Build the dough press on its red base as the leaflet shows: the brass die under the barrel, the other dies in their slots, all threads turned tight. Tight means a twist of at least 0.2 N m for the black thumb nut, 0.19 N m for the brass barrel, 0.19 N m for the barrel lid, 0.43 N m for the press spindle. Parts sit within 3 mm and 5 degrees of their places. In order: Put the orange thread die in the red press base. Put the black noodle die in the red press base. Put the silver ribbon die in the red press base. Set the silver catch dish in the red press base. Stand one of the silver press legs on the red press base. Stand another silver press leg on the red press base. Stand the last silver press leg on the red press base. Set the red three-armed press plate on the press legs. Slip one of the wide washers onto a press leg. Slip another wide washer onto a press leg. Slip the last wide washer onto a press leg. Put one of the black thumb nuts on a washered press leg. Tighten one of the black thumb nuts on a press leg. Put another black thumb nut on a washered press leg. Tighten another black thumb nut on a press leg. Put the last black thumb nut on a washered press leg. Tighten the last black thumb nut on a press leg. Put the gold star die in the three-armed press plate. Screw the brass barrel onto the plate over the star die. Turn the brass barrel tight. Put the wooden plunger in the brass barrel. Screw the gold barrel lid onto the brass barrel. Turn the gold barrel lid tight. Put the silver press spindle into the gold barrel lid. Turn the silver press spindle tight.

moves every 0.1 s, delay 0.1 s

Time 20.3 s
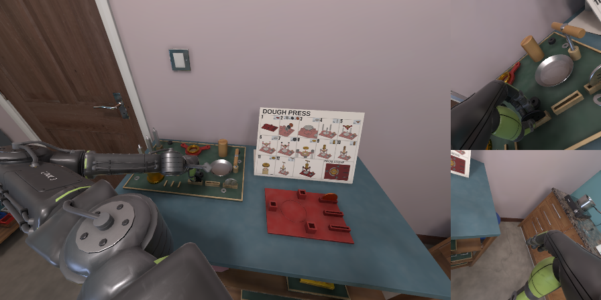C538 R626581236501600500578499563096t515488623i521606624m504606625r487607622l472604602e608568153 L469631375502599510488510401007t515465624i524442626m506443626r490460566l479461559e399561313 E551538

Lt500495500i500505500m500506500
Lt500496499i499503499m500502499
Lt501486494i498507496m500506496r500500498l500499498
Lt503476489i497511494m499509493r500500497l501500497
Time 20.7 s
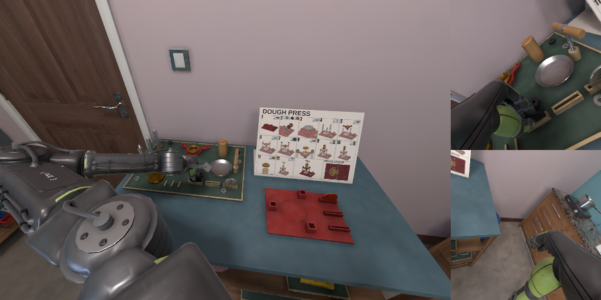C538 R626581236501600500578499563096t515488623i521606624m504606625r487607622l472604602e608568153 L469631375502599510488511401001t515463625i524447626m506447626r490460566l479461559e399561313 E551538

Lt503475488i497512494m499511493l501499497
Lt503476489r500500497l501499497
L501497500i496512495m499512494r500500497
L502486500l500500498
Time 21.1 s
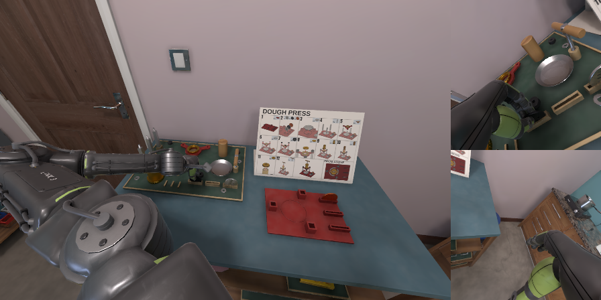C538 R626581236501600500578499563096t515488623i521606624m504606625r487607622l472604602e608568153 L469631375502599510488510401000t515460624i525447625m506447625r491460563l479460556e399561313 E551538

L505474498r500500497l500500498
L517469494
L533471490i497513495r500500497l500499498
L545478487e523503536
